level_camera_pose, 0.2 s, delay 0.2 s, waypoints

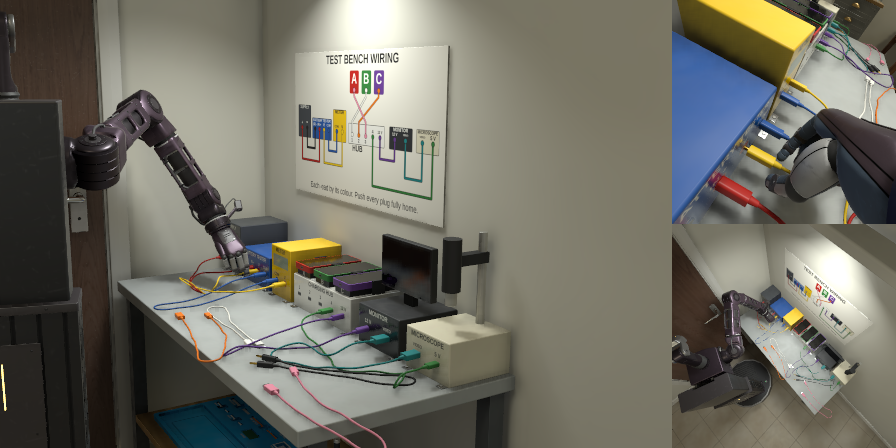R -230 479 1864, 20 94 28, 51 14 -85, 8, tips 12 24 104, 13 54 105, 5 36 62, -8 34 55, -18 33 49. Base. Camera 523, 0 19 98, 100 0 0
R443620716520594528551514415008t500500500i500500500m500500500r500500500l500500500 B500500500

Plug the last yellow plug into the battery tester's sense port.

R443620716520594528551514415002t501504500i501495500l500500501 B500499500
